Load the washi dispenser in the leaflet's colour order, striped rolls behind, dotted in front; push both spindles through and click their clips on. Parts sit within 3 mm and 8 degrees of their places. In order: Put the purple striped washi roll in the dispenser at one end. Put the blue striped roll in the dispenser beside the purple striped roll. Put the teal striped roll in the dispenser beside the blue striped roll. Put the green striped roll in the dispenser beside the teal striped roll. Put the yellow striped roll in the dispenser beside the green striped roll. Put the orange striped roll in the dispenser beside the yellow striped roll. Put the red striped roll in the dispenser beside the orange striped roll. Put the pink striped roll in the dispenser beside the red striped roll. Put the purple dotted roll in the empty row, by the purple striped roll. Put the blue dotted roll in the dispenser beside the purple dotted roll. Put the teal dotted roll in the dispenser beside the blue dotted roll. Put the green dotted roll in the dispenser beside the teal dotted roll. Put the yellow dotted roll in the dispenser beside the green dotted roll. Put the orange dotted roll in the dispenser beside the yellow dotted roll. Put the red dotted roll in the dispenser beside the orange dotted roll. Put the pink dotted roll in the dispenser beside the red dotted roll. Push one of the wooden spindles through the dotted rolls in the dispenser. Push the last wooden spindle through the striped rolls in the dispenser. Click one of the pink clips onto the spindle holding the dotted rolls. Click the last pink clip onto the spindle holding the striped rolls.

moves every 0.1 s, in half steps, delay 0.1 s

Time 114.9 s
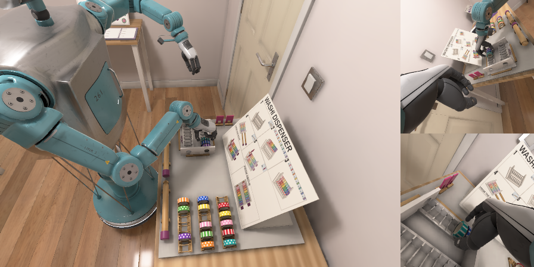C551 R516672385500600498600501508031t515515624i515579625m506544573e450636325 L499636461517599502436510576016t516469624i524438625m506438625e421583524

R500462444
R500482417
R499498399500500500500
R499500394
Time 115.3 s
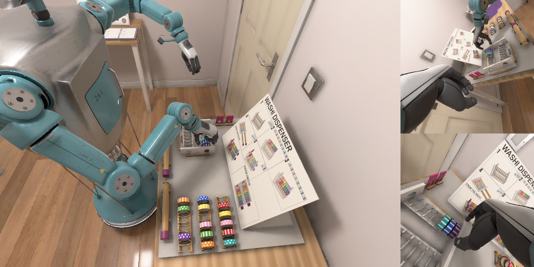C551 R516667370500600498600500508031t515515624i515579625m506544574e448636312 L499636461517599502436510576016t516469624i524438625m506438625e421583524

R500500393e470488413
R500500393e468480414
R499500392
R499500392
